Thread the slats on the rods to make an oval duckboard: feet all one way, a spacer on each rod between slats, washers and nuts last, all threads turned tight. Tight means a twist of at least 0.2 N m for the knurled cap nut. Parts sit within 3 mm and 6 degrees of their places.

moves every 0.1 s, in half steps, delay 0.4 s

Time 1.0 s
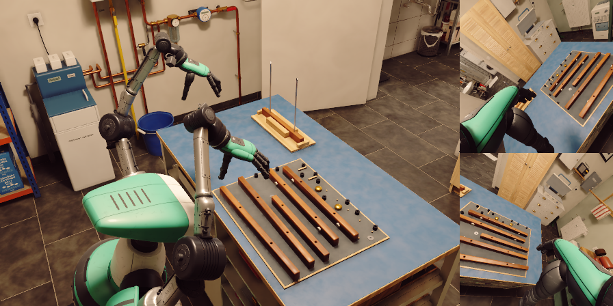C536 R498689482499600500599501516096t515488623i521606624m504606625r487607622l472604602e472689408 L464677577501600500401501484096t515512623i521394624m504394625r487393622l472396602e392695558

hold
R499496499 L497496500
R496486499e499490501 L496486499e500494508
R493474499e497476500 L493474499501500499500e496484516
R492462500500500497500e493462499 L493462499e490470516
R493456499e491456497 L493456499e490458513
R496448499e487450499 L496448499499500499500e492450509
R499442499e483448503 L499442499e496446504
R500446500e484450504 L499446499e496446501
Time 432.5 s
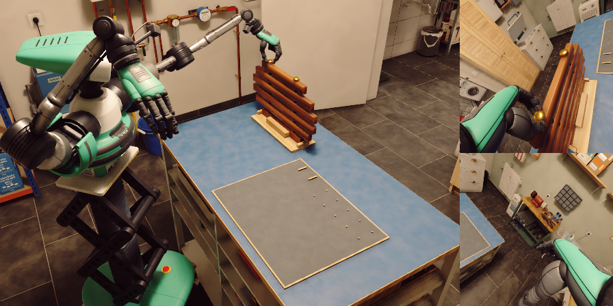C536 R450632459499600501571501429096t515488623i521606624m504606625r487607622l472604602e374640455 L531700696500600500402500520019t516471625i524436626m505438625r490457556l478458551e435684677

L506496497499386499500
L506496500500386497500t499497500i500501500m501502500r500503510l501503509
L503498500501386499500t499494499i499503499m501503499r500503509l501503508
L500496500500406500500t499498500i500502500m501501500r500502508
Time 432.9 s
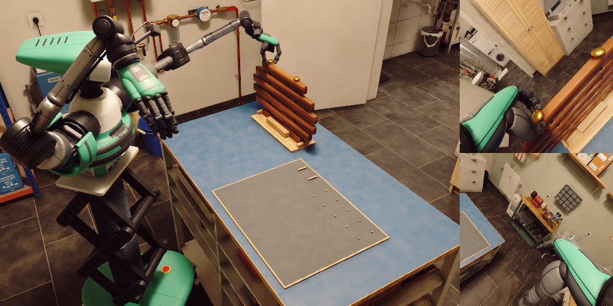C536 R450632459499600501571501429096t515488623i521606624m504606625r487607622l472604602e374640455 L531701696500600500411500454025t516474625i524433626m505434625r490457556l478458551e432684679

Ll500500502
L499500499501508501500t500496499i500501500m500502499
L497502500500562503500t501491498i499503499m500505499r500500497l500500497
L497502500500598503500t500495499i499502499m500503499l501500497e430506566
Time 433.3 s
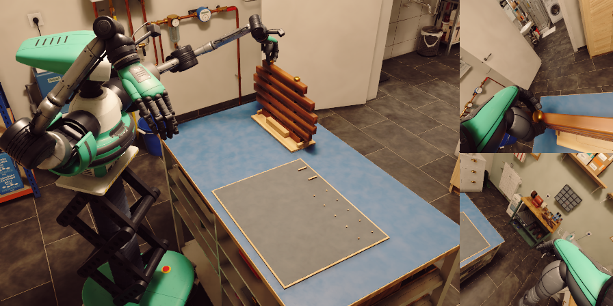C536 R450632459499600501571501429096t515488623i521606624m504606625r487607622l472604602e374640455 L532701696501600500471500404022t515471624i524434625m506434625r490460564l479461559e446683668

L497502500500612503500t500498500r500500497
L497502497499614501500t499497499r500500497l501500498
L500500497499614501500t499495499i500502500l500500498
L501500499500614500500t499494498m500503499r500500497l500500498
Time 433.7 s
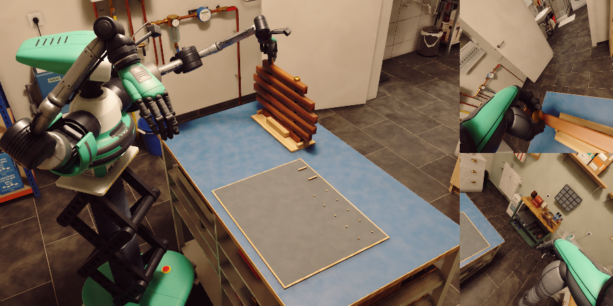C536 R450632459499600501571501429096t515488623i521606624m504606625r487607622l472604602e374640455 L532701696500600500456500410019t516469624i523435625m506435625r490460564l479461558e440684674

L501498504500610500500t499494498i500502500m500505499r500499497l500499498
L501498504499592499500t499497499i500501500m500503499r500500499l500500499
L501498501499550499500t499500500i500500499m500501500r500500501l500500501
L500498500499498499500t500501500i500499500m500499500
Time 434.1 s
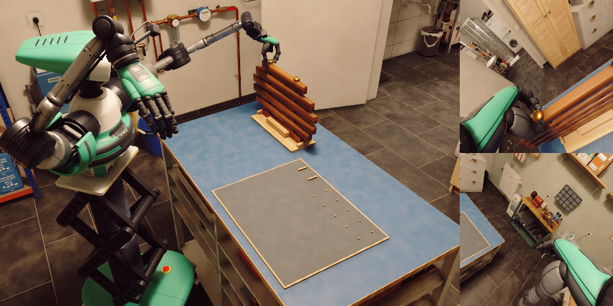C536 R450632459499600501571501429096t515488623i521606624m504606625r487607622l472604602e374640455 L531701695499600501405499470019t516469624i523435625m507434625r490460561l479461555e432684680

L499500499499442499500t500502500i500497500m500498500
L497500497499404499500m500497500
L499500496499390499500i500499500
L503498497499388499500m500499500e515498490
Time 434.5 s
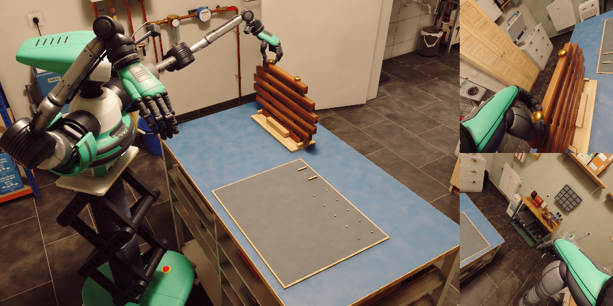C536 R450632459499600501571501429096t515488623i521606624m504606625r487607622l472604602e374640455 L532701696500600500402500520019t516470624i523436624m507434625r490460560l479461554e436684677

L504500499499386499500i500501500m500501500
L503496500501386499500t499498501i500502501m500505500r500500506l500501505
L503496500500386500500i500503501
L501496499500404500500t499498500i500504500m500505500
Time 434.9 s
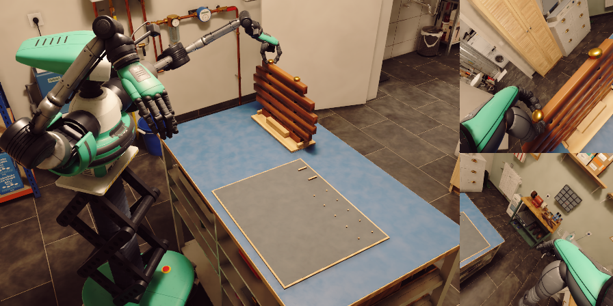C536 R449632459499600501571501429096t515488623i521606624m504606625r487607622l472604602e374640455 L531701696500600500410500456024t516471624i523433625m507431625r490460561l479460555e432684679

L500498497501446501500t501496498i500501499m500500499r500500501l500499500
L499500499501500501500t501492497i500502498m500502498r500500497l501499498
L497502500501558501500t501492498i500501499m499503498l501499497
L496500501500596503500t501496499r500500497
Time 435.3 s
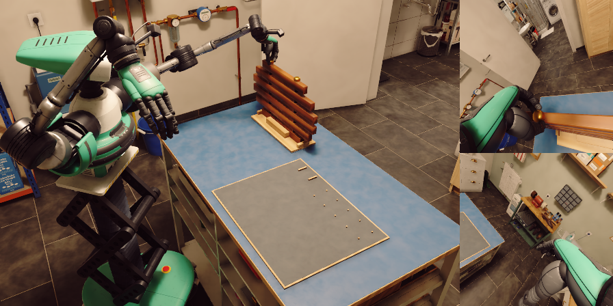C536 R450632459499600501571501429096t515488623i521606624m504606625r487607622l472604602e374640455 L532701696500600499469499405021t515471625i523435626m507435626r490460566l478462559e446683668

L494500500500612503500t500495499m500504499r500500497l500500498
L497502500499614501500t499494499i499503500r500500497l500500498e434492550
L500502500500614500500t498493498r500500497l500500498
L501500501500614500500i499504499m500505498r500500497l501499498
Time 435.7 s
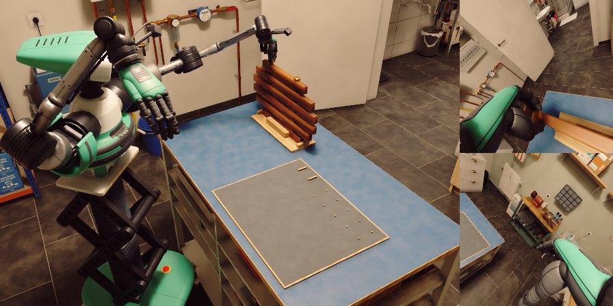C536 R450632459499600501571501429096t515488623i521606624m504606625r487607622l472604602e374640455 L532701695500600500458500409019t516468624i524436625m506434625r490460564l479460557e440685673

L500500503500612500500l501499498
L501500504500596500500i500503499r500499497l500499498
L501500501499558499500
Lm500504499l500500498
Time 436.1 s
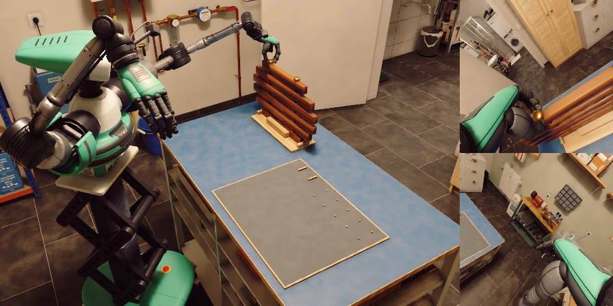C536 R450632459499600501571501429096t515488623i521606624m504606625r487607622l472604602e374640455 L531701695499600501405500468018t516468624i523436625m506435625r490460560l479460555e431684680

L500498500i500502499r499499499l500499498
Lt499496499i500501500m500503500l500499499
Lm500503499r499498500
Lt499497499i500501500m500502499r500499500
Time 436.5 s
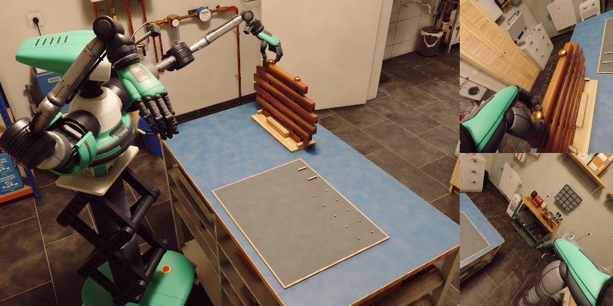C536 R450632459499600501571501429096t515488623i521606624m504606625r487607622l472604602e374640455 L532701696500600500403500522018t516469624i524436625m506435625r491459557l479459552e436683677

L500500500500498500500t500499500i500501500m500501500r500501500
L500500500500482500500t500501500i500499500m500499500
L499500499500444500500i500498500m500498500r500501500
L500502497500408500500t500501500i500497500m500497500
L499502496499392499500t500501500i500499500m500498500
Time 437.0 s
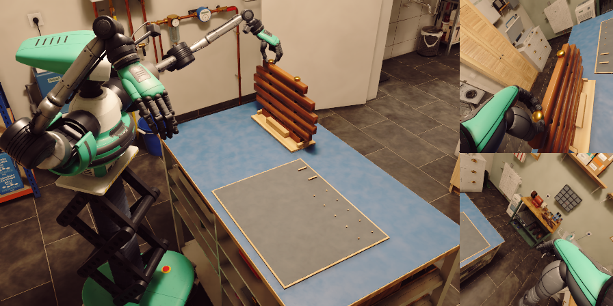C536 R450632459499600501571501429096t515488623i521606624m504606625r487607622l472604602e374640455 L532701696500600500403500522019t516469624i524436625m506435625r490458557l478458551e436683676

L500500497499388499500
L503498500500386497500t500502500r500500501l500501501
L504496499500386497500t499497500i500503500m500504500r500501509l501503508e560498456
L503496500499386499500i500504500m500505500
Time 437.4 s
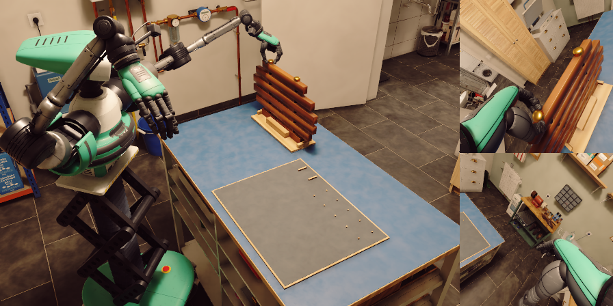C536 R450632459499600501571501429096t515488623i521606624m504606625r487607622l472604602e374640455 L531701696499600500403499477023t516471624i524434625m506432625r490459557l478458551e431684680

L501494501500400500500m500505500r500500507
L499498499501442501500t501498499i499500499m500500499
L499500499501494501500t502492498i499501499m500501499r500499498l500499499
L497502500500552503500t502491497i499502499m500503498r500500497l501500497
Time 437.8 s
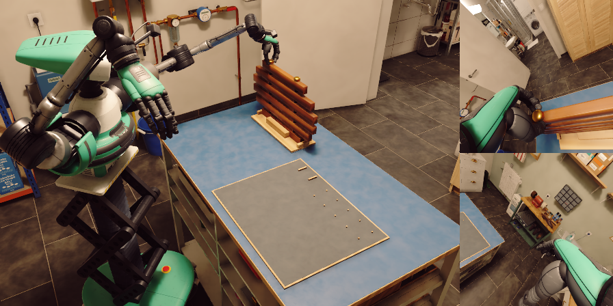C536 R450632459499600501571501429096t515488623i521606624m504606625r487607622l472604602e374640455 L532701696501600500449500414022t515471624i524435625m506433625r490460562l479461556e442684672

L497502500500592503500t501493498r500500497l501500497
L496500499501612501500i500504499r500500497l501500497
L497500500501614501500t500493499m500504499r500500497
L500502500499614501500r500500497l500500498
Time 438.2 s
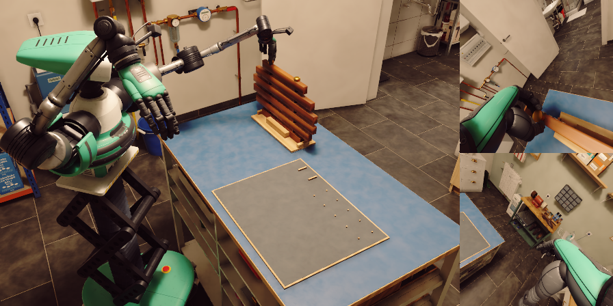C536 R450632458499600501571501429096t515488623i521606624m504606625r487607622l472604602e374640455 L532701695500600500475500403019t515469624i523435625m506434625r490459565l479461558e444684670

L500502500499614501500t499493498i499504499r500500497l500500498e479490516
L501500501500612500500l500500498
L501498504500598500500t500495499i500503500m500503499
L501500501499560499500t500498500i500501500m500501500r500500501l500500501
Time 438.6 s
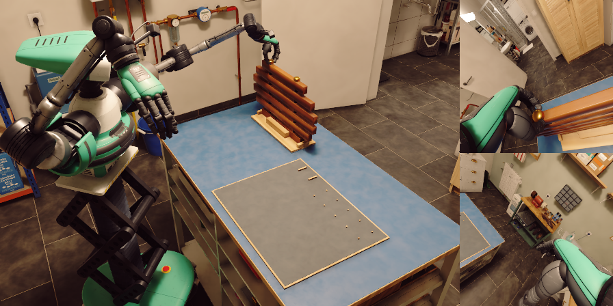C536 R450632459499600501571501429096t515488623i521606624m504606625r487607622l472604602e374640455 L531701696499600501415500448019t516469624i524436625m506435625r490460561l479461555e432685679

L501500499499510499500t500501500i500499500m500499500
L500500497500452500500t500501500i500498500m500498500
L499502499500410500500t500501500i500497500m500497500
L499500499499390499500t500501500i500498500
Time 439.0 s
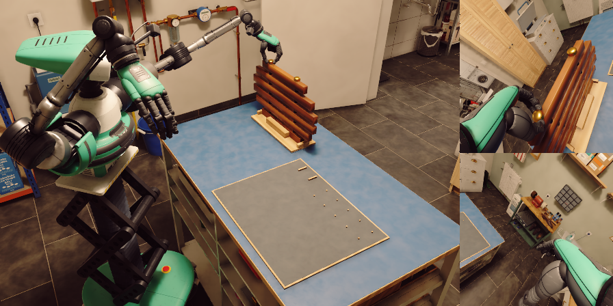C536 R450632459499600501571501429096t515488623i521606624m504606625r487607622l472604602e374640455 L532701696500600500402499518019t516469624i524436625m506435625r490460559l479461553e436683677

L500500497499388496500i500499500m500499500
L503498497500386497500i500501500
L504498499499386499500t499497500i500502500m500503500r500500506l500500505e560498456
L504496499499386499500i500503500m500505500
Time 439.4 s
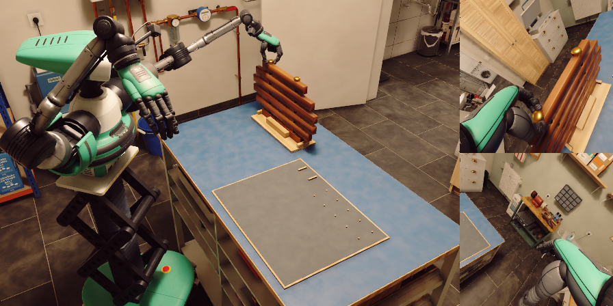C536 R450632459499600501571501429096t515488623i521606624m504606625r487607622l472604602e374640455 L531701696499600500402499479023t516471624i524434625m506432625r490460560l479461554e431684680

L501494501500396500500i500503500
L499496499501438501500i499500500m500500499
L499498499501490501500t502493498i499501500m500500499r500500499l500500499
L497502500501548501500t502490497i499503499m500503498r500500497l501500497
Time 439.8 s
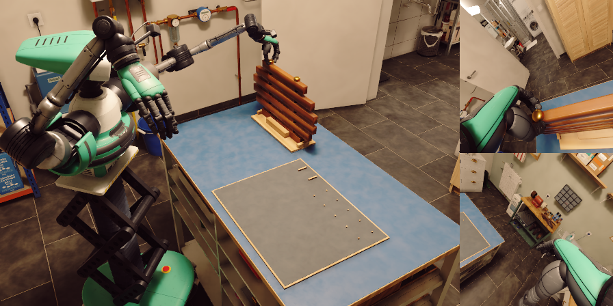C536 R450632459499600501571501429096t515488623i521606624m504606625r487607622l472604602e374640455 L532701696500600499448500415022t515471624i524435625m506433625r491460563l479461557e441684672

L497502500500590503500
L497502500500610503500t501493498i500505499m500504499r500500497l501499497
L497502500500614503500t500492498m500504499r500500497
L499502499500614500500l500500498
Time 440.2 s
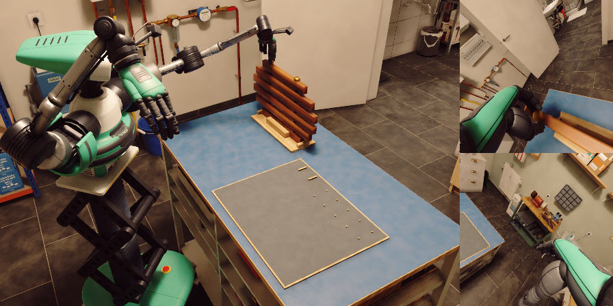C536 R450632458499600501571501429096t515488623i521606624m504606625r487607622l472604602e374640455 L532701695500600500477500403020t515469624i523435625m506434625r490460565l479461558e444684669

L501502499500614500500r500500497l500500498
L501500501499612501500l500500498e507492496
L503498503500602500500t500494499i499504499m500503500
L503500500499564499500t500498500i500501500m500501500r500500501l500500501
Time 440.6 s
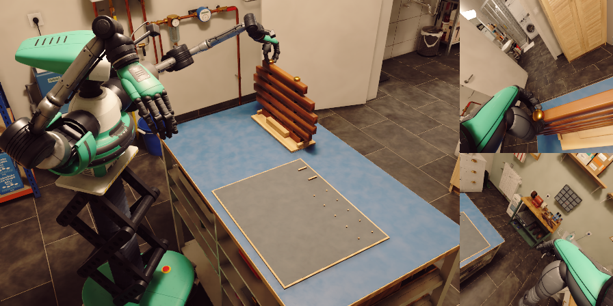C536 R449632459499600501571501429096t515488623i521606624m504606625r487607622l472604602e374640455 L531701696499600501416500446019t516469624i524435625m506435625r491460561l479460555e432685680

L501500499499516499500t500500499i500499500m500499500
L500500497500456500500t500500499i500498500m500498500
L500502497500412500500t500501500i500497500m500497500
L500502497499392499500t500501500
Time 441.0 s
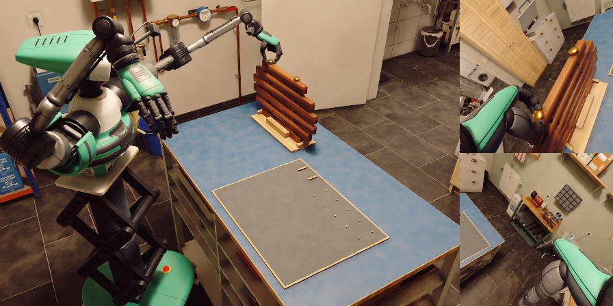C536 R450632459499600501571501429096t515488623i521606624m504606625r487607622l472604602e374640455 L531701696500600500401500517019t516470624i524435625m506435625r491460559l479460553e436683677

L501498499500388497500m500499500
L501498499500386497500t500502500i500499500r500500501l500500501
L504496499500386497500t500498500i500503500m500502500r499500506l500501505
L503496500499386499500t500497500i500505500m500504500l500501505e573492440
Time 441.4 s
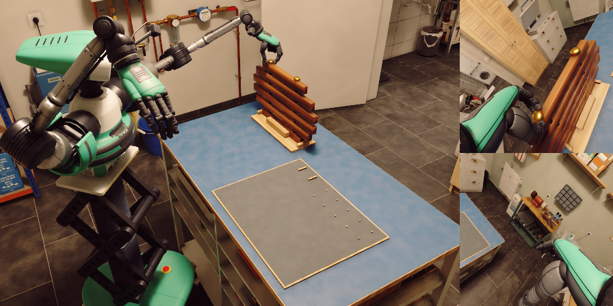C536 R450632459499600501571501429096t515488623i521606624m504606625r487607622l472604602e374640455 L531701696499600500402499481023t515471624i524433625m506432625r491460560l479460554e431684680

L501496501500394500500i500505500m500504500
L500496500501434501500t500501500i500501500m500499500
L499498499501484501500t501496499i499501499m500500499r500500499
L497500500501542501500t502491498i499503499m500503499r500500497l501500497
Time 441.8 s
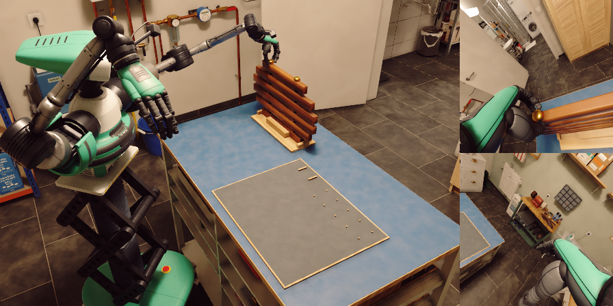C536 R450632459499600501571501429096t515488623i521606624m504606625r487607622l472604602e374640455 L532701696501600499446500416023t515471624i524434625m506433625r490460564l479461557e441685673

L496502501500586503500t501491498i499504499m500504499
L494502500500608503500t500494498r500500497
L496502499500614503500t498493498i500505499r500500497l501499498
L499502499500616500500l501499498
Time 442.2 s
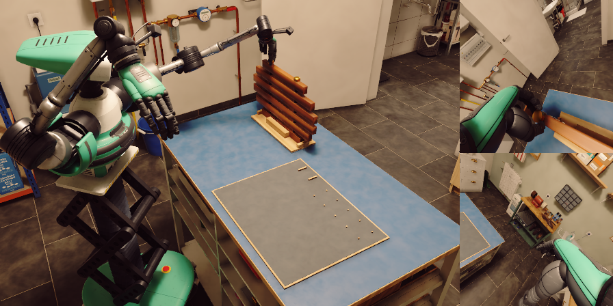C536 R450632458499600501571501429096t515488623i521606624m504606625r487607622l472604602e374640455 L532701695500600500478500403021t515470624i524435625m506434625r490460565l478461559e445684669

L501502501499614501500r500500497l500500498
L501500501499612501500r500499497l500500498
L501500504500606500500e530492479
L501500501500570497500i499503499r500499498l500499498
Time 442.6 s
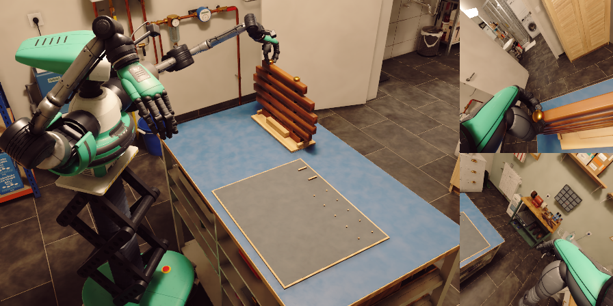C536 R449632459499600501571501429096t515488623i521606624m504606625r487607622l472604602e374640455 L531701695499600501417500444019t516469624i524436625m506435625r490460562l479460556e432685679

L501498501499530499500
L500500500500506500500
Lr500499498l500499499
hold
